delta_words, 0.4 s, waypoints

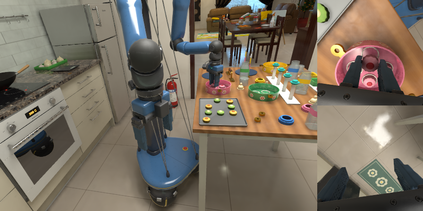R -40 319 412, 0 100 0, 68 0 73, 94. L 301 459 1060, 0 100 0, -43 0 90, 34. Base. Camera 519, -5 48 88, 99 10 0

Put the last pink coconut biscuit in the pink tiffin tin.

R right 0 L down 35 away 1 open 8 B500500500
